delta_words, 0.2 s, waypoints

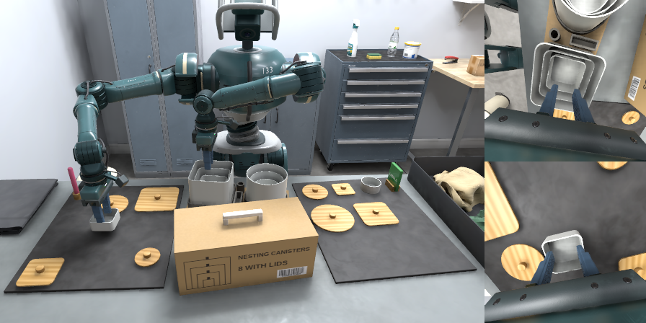R -403 628 786, 0 100 0, -1 0 -100, 44. L -107 548 957, 1 100 1, -9 1 -100, 29. Base. Camera 696, 0 49 87, 100 0 0

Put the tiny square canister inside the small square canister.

R right 0 open 2 L right 0 tipaway 0 B499493505
